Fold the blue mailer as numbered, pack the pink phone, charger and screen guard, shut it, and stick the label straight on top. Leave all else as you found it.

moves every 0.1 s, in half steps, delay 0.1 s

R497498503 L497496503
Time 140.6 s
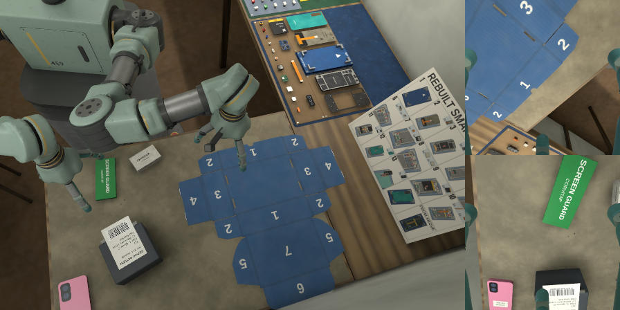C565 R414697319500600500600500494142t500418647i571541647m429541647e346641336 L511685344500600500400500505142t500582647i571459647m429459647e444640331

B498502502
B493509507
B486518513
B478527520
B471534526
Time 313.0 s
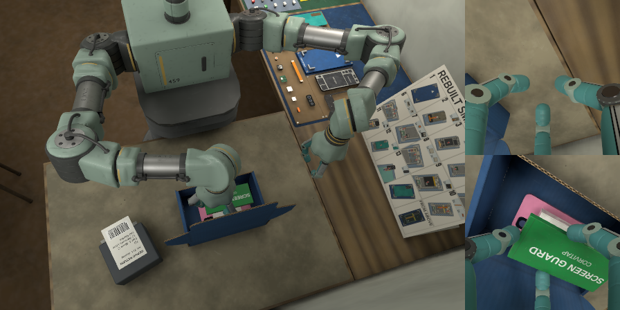C565 R503702308500600500596500527060t500465646i533519646m465520646e433645316 L574699335497600493596505528033t500524646i521488647m479488646e610650399

R494498500
Rt500507498m517495496
hold
hold
R500514494
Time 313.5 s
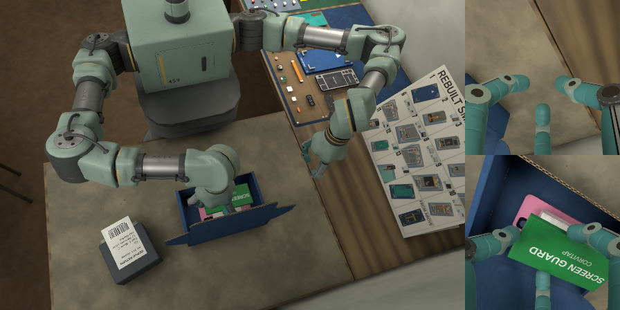C565 R503702308500600500596500527060t500465646i533519646m465521646e433645316 L574699335497600493596505528033t500524646i521488647m479488646e610650399

R500532487i484496496
R500552487
R501560493
R498558499
R499546502
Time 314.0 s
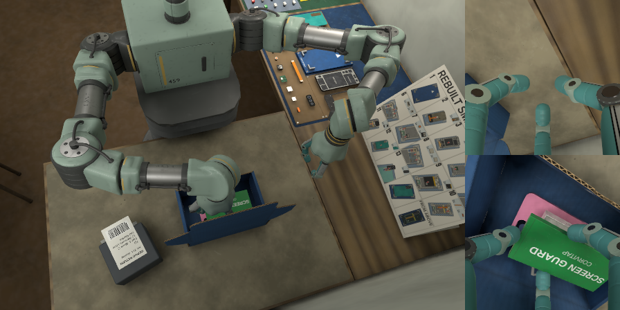C565 R504712306499600500596500527060t500465646i533519646m465521646e434650315 L574699335497600493596505528033t500524646i521488647m479488646e610650399

R496532502
R497522503
R497512503
R499504502
hold
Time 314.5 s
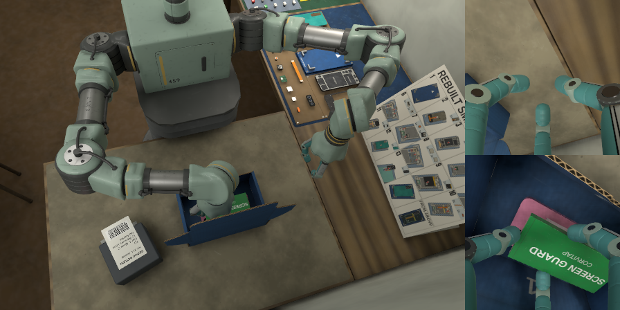C565 R504718306500600500596500527060t500465646i533519646m465521646e434656313 L574699335497600493596505528033t500524646i521488647m479488646e610650399

hold
Rt500503500i491498499m508497499
Rt500501500i499500500m500500501
Rt500499500i501501500m499501500
Rt500497500i502501500m498501500
Rt500496500i503502500m497502500
Rt500492500i504503500m496503500
Ri504503500m496502500
Ri503501500m499500500
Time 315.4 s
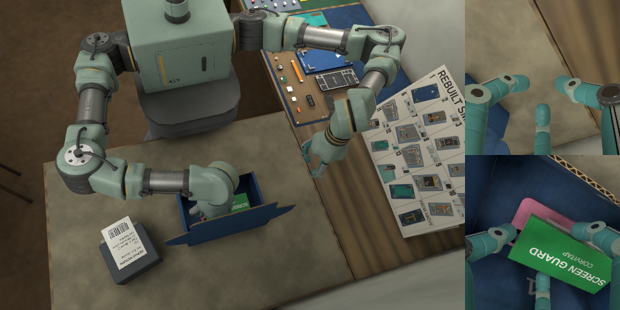C565 R504719306500600500596500527071t500459646i537522646m461523647e434656313 L574699335497600493596505528033t500524646i521488647m479488646e610650399

Rt500498500m501499500
hold
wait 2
R496468505t500508500i493496500m507496500 L494488492492518503500t500506500i505497500m495497500
R494438508t500512500i490494500m510494500 L490478484482536508500
R485418514i490494500m510494500 L487472476475548510500
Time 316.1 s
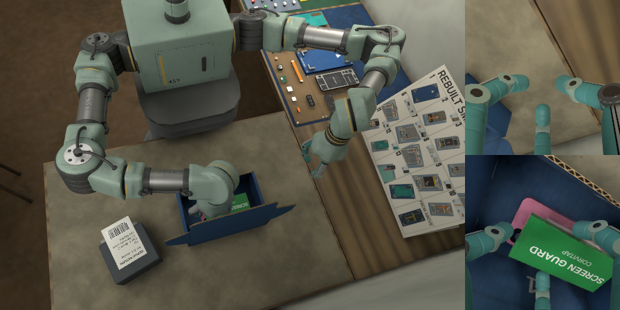C565 R504716306500600500596500527068t500459646i537521646m463522647e434655314 L574698334496599491597506522037t500527646i523487647m477487646e610650400

R472422518t500503500i497498500m503498500 L487470476472552511500i502499500
R439438516500498497500t500503500i495497499m505497499 L487470473472552511500
R407450507500490494500i497499500m503498500 L487470473474554512500
R381458498497470485500i496498499m504498499 L485470471474552512500
R372458490496448473500t500506499i492496498m508495498 L485470471473552513500
